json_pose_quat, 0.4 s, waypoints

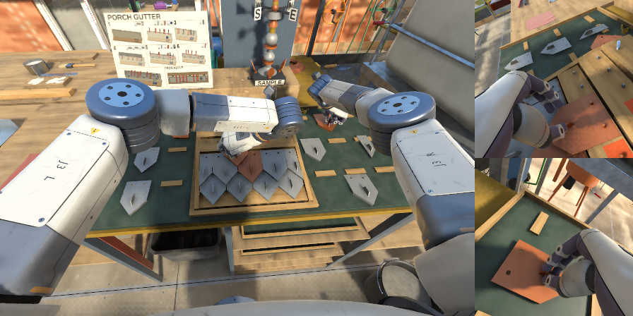R 746 -451 42, 19 -5 -98, 0 -100 5, 1, tips 15 38 125, 24 54 126, 6 53 125, -10 40 66, -21 39 59. L 550 -29 115, 33 8 -94, 3 -100 -7, 22, tips 15 -28 124, 24 -65 126, 6 -65 125, -10 -40 61, -21 -39 55. Base. Camera 127 -8 559, 65 -5 -76, -8 -100 0
{"right": {"position": [0.746, -0.451, 0.042], "rotation": [0.027, 0.995, 0.002, 0.096], "gripper": 0.001, "thumb": [0.015, 0.038, 0.125], "index": [0.024, 0.054, 0.126], "middle": [0.006, 0.053, 0.125], "ring": [-0.010, 0.040, 0.066], "little": [-0.021, 0.039, 0.059]}, "left": {"position": [0.550, -0.029, 0.115], "rotation": [0.038, -0.985, -0.010, -0.167], "gripper": 0.022, "thumb": [0.015, -0.028, 0.124], "index": [0.024, -0.065, 0.126], "middle": [0.006, -0.065, 0.125], "ring": [-0.010, -0.040, 0.061], "little": [-0.021, -0.039, 0.055]}, "base": [0.000, 0.000, 0.000]}

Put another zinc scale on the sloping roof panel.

{"right": {"position": [0.746, -0.450, 0.041], "gripper": 0.000, "thumb": [0.017, 0.055, 0.118], "index": [0.021, 0.044, 0.123], "middle": [0.006, 0.046, 0.122], "ring": [-0.010, 0.040, 0.063], "little": [-0.020, 0.040, 0.057]}, "left": {"position": [0.517, 0.065, 0.115], "rotation": [0.036, -0.990, -0.008, -0.138], "gripper": 0.020, "thumb": [0.015, -0.030, 0.124], "index": [0.024, -0.064, 0.126], "middle": [0.006, -0.064, 0.125], "ring": [-0.010, -0.040, 0.063], "little": [-0.021, -0.039, 0.058]}}
